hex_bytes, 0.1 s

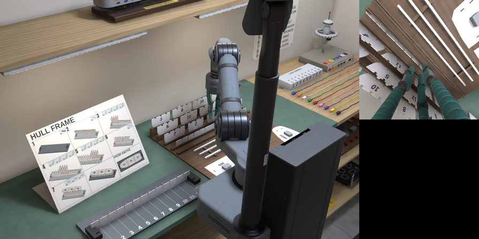R 166 1044 1722, 0 100 0, 65 0 -76, 26. Base. Camera 1125, 0 53 85, 100 -1 0

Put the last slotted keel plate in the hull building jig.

800800800800800800CBF800800800
